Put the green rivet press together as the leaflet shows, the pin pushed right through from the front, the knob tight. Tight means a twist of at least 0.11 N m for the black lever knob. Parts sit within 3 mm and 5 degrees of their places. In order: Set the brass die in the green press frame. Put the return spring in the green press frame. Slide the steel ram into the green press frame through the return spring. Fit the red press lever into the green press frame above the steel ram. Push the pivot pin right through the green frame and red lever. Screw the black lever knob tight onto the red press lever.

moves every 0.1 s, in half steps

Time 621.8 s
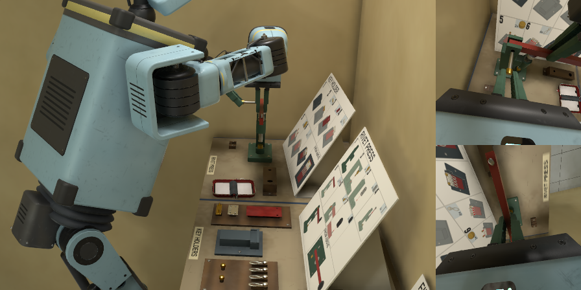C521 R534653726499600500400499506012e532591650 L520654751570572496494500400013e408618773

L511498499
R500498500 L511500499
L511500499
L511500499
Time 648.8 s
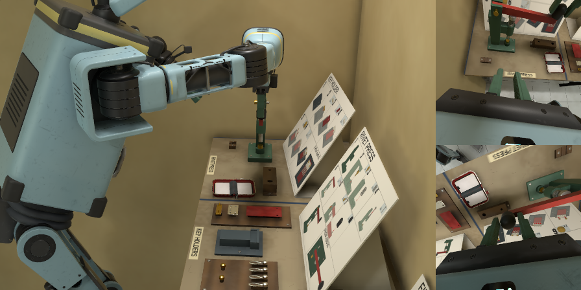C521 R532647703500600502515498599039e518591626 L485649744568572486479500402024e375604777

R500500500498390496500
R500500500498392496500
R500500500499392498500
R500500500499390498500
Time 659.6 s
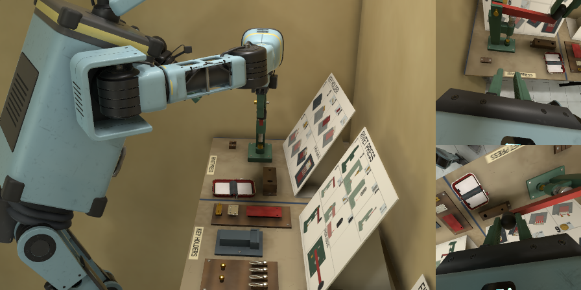C521 R532647703500600501520499598031e518592626 L485649744568572486479500402024e375604777

R501500502501608502500
R498500501501608502500e500492500
R498500501501610502500
R500500500501596502510
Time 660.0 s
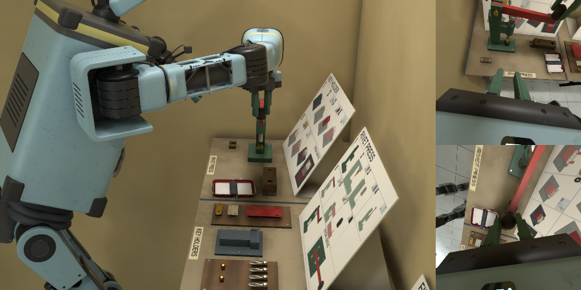C521 R532648703500600502591499542031e518591626 L485649744568572486479500402024e375604777

R500500500500522500508
R500500500500442500500
R500500500499406498500
R500500500499400498500
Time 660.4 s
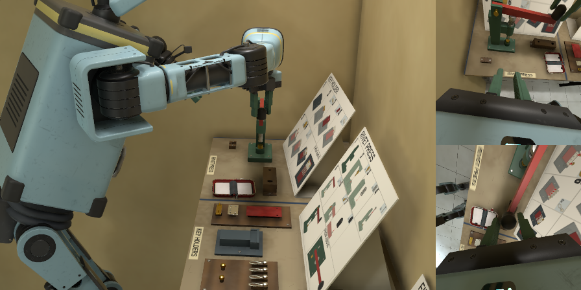C521 R532647703500600502579499561039e518591626 L485649744568572486479500402024e375604777

R500500500499400498500
R500500500499398498500
R500500500499400498500
R500500500499400498500
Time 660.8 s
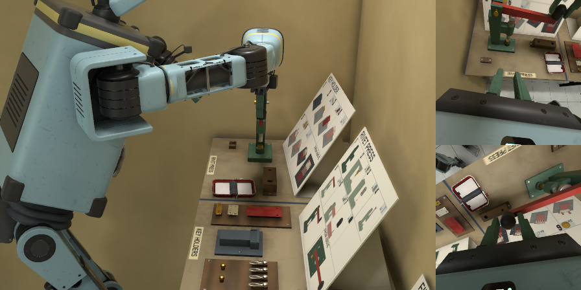C521 R532647703500600502516498599039e518592626 L485649744568572486479500402024e375604777

R500500500499398498500
R500500500499400498500
R500500500499400498500
R500500500499400498500
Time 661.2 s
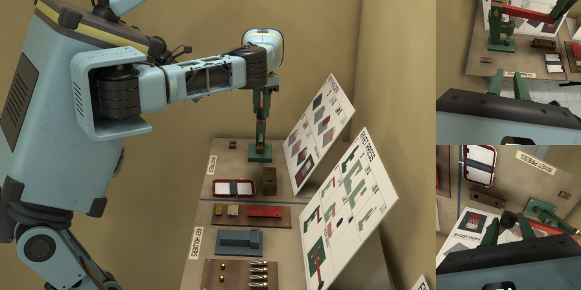C521 R532647703500600502443498582039e518592626 L485649744568572486479500402024e375604777

R500502500499400498500
R500502500499400498500
R500500500499400498500
R500500500499398498500
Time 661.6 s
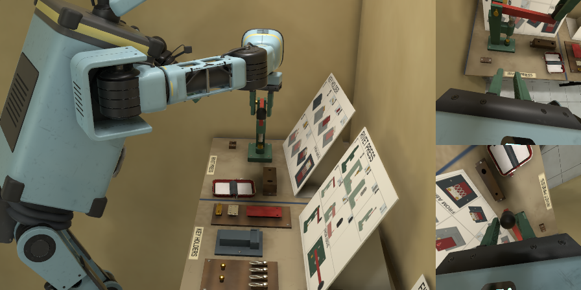C521 R532648703500600502404499530039e518593626 L485649744568572486479500402024e375604777

R500500500499398498500
R500500500499400498500
R500500500499400498500
R500500500499406498500
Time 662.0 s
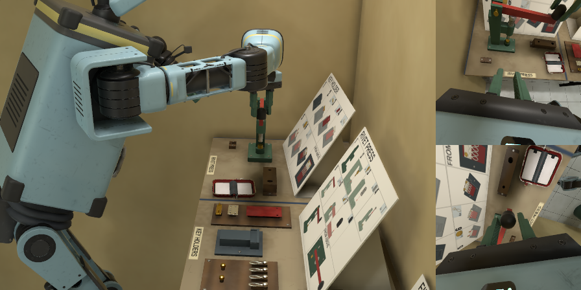C521 R532648703500600502415501447039e518593626 L485649744568572486479500402024e375604777

R500500500500442500500
R500500500500480500500
hold
hold
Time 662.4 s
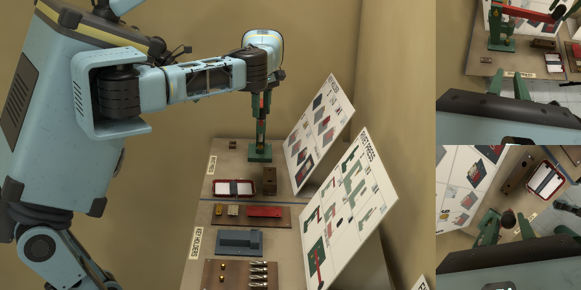C521 R532648703500600502432501427039e518593626 L485649744568572486479500402024e375604777

R500498500501546502487
R500500500501592502500
R500500500501608502500
R500500500501610502500
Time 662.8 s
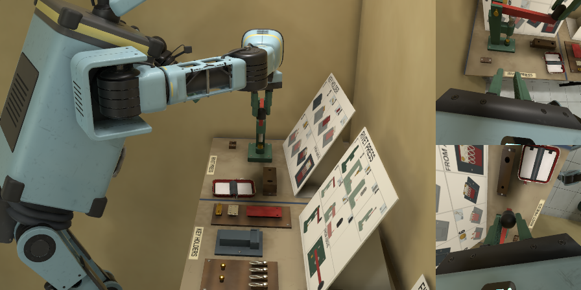C521 R532647703500600502404500473030e518593626 L485649744568572486479500402024e375604777

R500500500501608502500
R500500500501608502500
R500500500501608502500
R500500500501610502500e500492500
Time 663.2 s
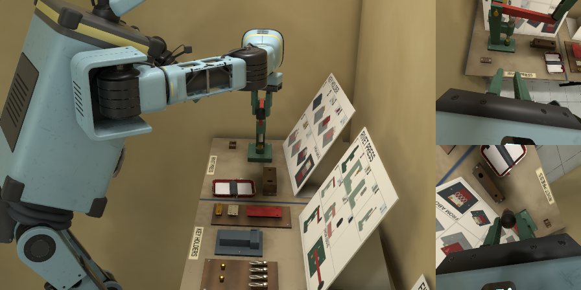C521 R532647703500600502414499552030e518593626 L485649744568572486479500402024e375604777

R500500500501610502500
R500500500501604502500
R500500500501584502500
R500500500500562500500
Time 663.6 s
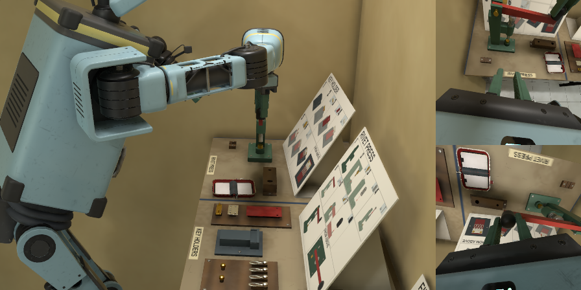C521 R532647703500600502467498594030e518592626 L485649744568572486479500402024e375604777

R498500501500554500500
R498500501501552502500
R501500502501550502500
R501500502500550500500
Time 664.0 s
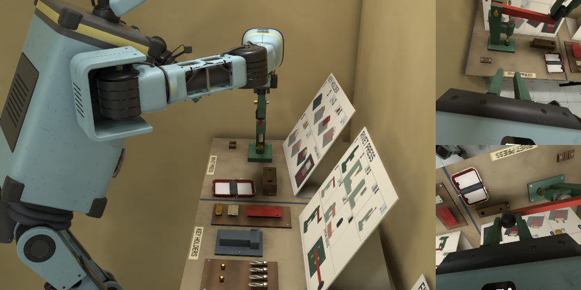C521 R532647703500600502512498599030e518592626 L485649744568572486479500402024e375604777

R499500503500550500500
R499500503501550502500
R501502502501550502500
R501502502500552500500
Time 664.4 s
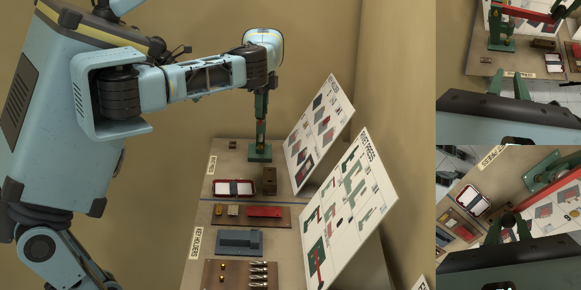C521 R532647703500600502544499590030e518592626 L485649744568572486479500402024e375604777

R499500503500552500500
R499500503501548502500
R499500503503536501500
R502500504502524499500
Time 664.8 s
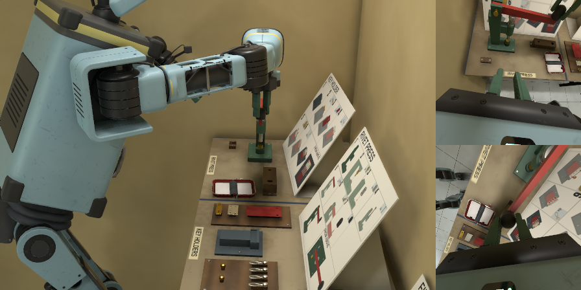C521 R532648703500600502575499566030e518591625 L485649744568572486479500402024e375604777

R501500502500488500500
hold
hold
hold
hold
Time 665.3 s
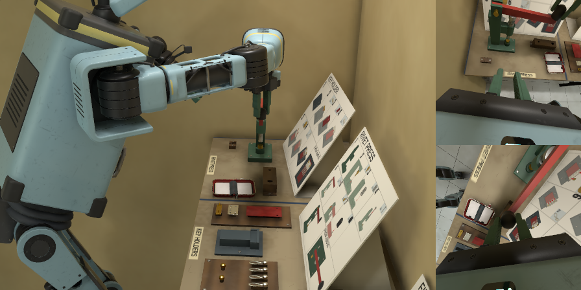C521 R532648703500600502572499569030e518592626 L485649744568572486479500402024e375604777

R498500501500500500520
hold
hold
hold
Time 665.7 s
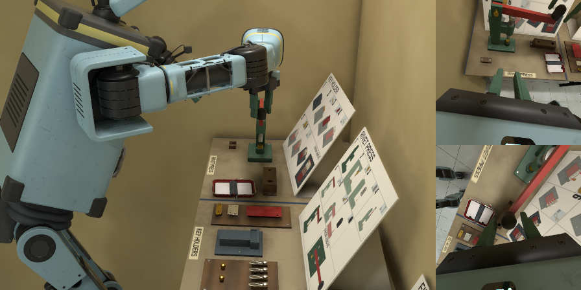C521 R532648703500600502572499569050e518592626 L485649744568572486479500402024e375604777

R502492499500498500506
R502478499
R496458497500500500512
R489438492
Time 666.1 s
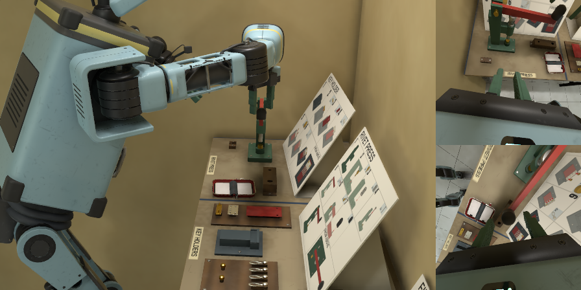C521 R532644703500600502572499570063e518589625 L485649744568572486479500402024e375604777

R475430486
R457434475
R454448472
R466464477
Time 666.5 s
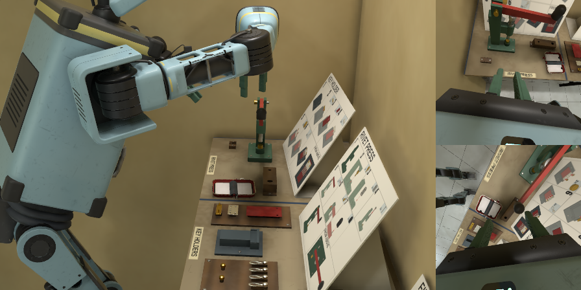C521 R524629698500600502572498570068e520581620 L485649744568572486479500402024e375604777

R479482486
hold
hold
hold
R498500501
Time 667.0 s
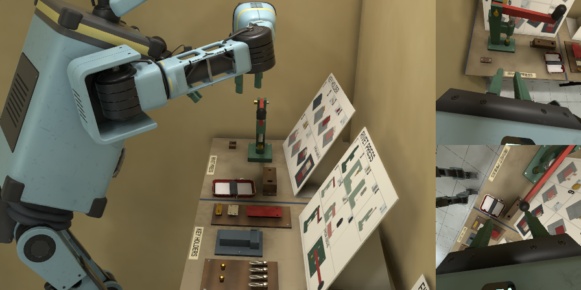C521 R522626696500600502572499570068e521580618 L485649744568572486479500402024e375604777

hold
R498500501
hold
hold
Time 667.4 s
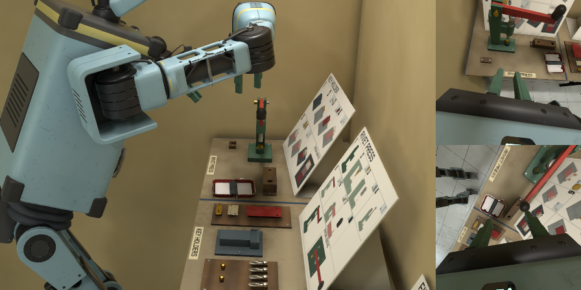C521 R521626696500600502572499570068e521580618 L485649744568572486479500402024e375604777

hold
hold
hold
hold
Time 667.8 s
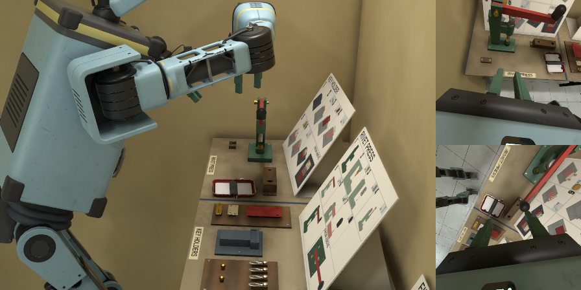C521 R521626696500600502572499570068e521580618 L485649744568572486479500402024e375604777

done
